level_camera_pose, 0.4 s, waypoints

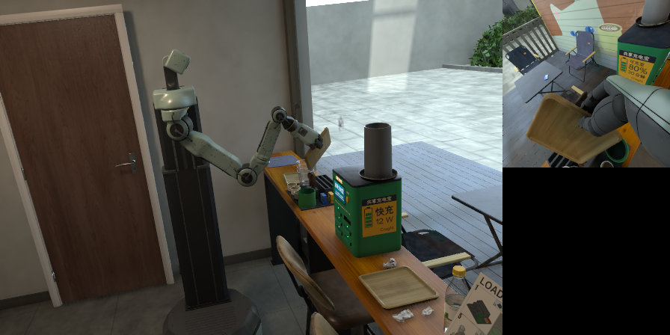R 274 555 2009, 40 67 63, 63 30 -72, 2, tips 20 45 148, 30 66 150, 8 66 149, -14 51 68. Base. Camera 881, -3 31 95, 99 11 0
R568639752540567563563530428002t500500500i500500500m500500500r500500500 B500500500

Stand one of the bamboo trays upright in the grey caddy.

R574631767529581550585503447000t503523491i498487495m499489495r500499501
